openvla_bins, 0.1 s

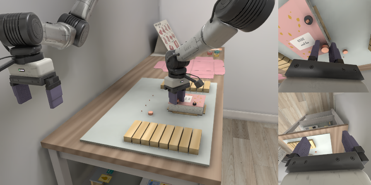R -256 17 544, 6 91 40, -94 -9 34, 94. L 156 28 880, 6 92 40, -83 26 -48, 30. Base. Camera 1224, -6 -91 -40

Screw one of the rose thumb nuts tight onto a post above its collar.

128 128 128 128 128 128 255 128 128 128 127 116 123 95 128 128 128
